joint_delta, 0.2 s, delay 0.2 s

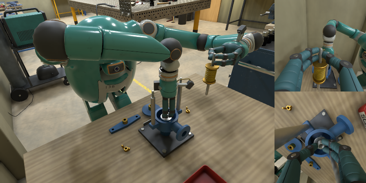R joints 136 39 -98 92 -68 74 -69, 483 21 119, 0 0 -100, 82 -57 0, 9, tips 0 -14 145, 12 11 147, -12 13 147. L joints 63 70 -16 88 -25 70 -159, 532 186 297, -1 -100 -1, -100 1 1, 5, tips 0 12 145, 12 -10 146, -12 -10 147. Torso joints 382. Base. Camera 822 -314 536, -70 44 -56, 57 82 -6

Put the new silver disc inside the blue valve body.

R491498496505491490505491t500508497i500493498m500493498 L500501500501501499500495t500490495i500508497m500509496
